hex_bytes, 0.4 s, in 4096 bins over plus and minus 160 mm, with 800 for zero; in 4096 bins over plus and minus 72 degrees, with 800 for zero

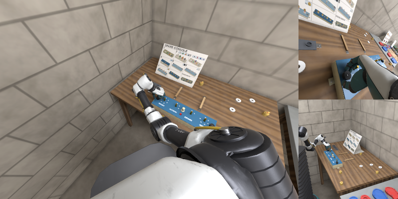R 72 631 509, 0 100 -1, 98 0 19, 31, tips 14 23 125, 25 69 126, 6 69 126, -10 42 56, -22 42 51. Base. Head -25 52. Camera 704, 0 79 61, 100 0 0

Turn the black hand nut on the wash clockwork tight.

7FA8007FD80280827BA8280080080080080080080080C7F58027F08297FF7EC816800800800800800
